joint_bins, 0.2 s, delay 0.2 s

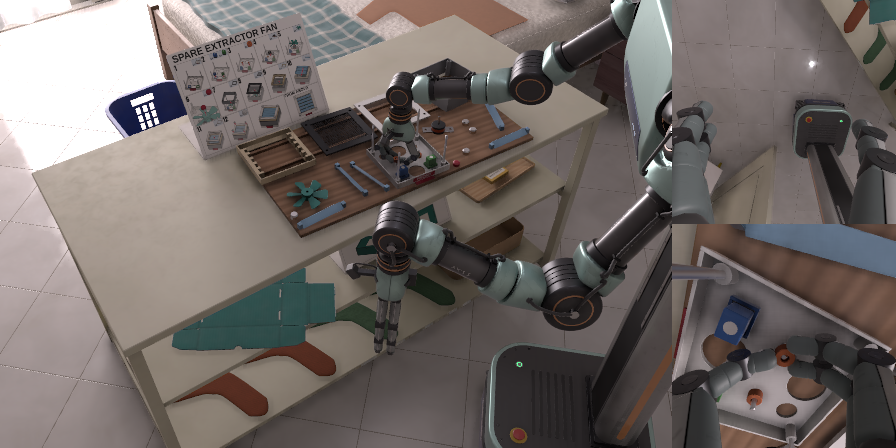R joints 34 8 44 7 -77 14, 582 -323 29, 2 -1 -100, 94 -35 2, 8, tips 0 -14 129, 12 11 131, -12 10 131. L joints 21 14 94 15 -115 91, 512 318 193, 0 0 -100, 0 -100 0, 126, tips 0 75 145, 12 -74 147, -12 -74 147. Torso joints 853. Base. Camera 442 1077 1214, 15 -68 -71, -98 -20 -2

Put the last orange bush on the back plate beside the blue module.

130 128 121 128 133 127 0 128 128 128 128 128 128 128 128 128 128 128 128 128 128 128 255 128 128 128 128 128 128 128 128 128 128 128 128 128
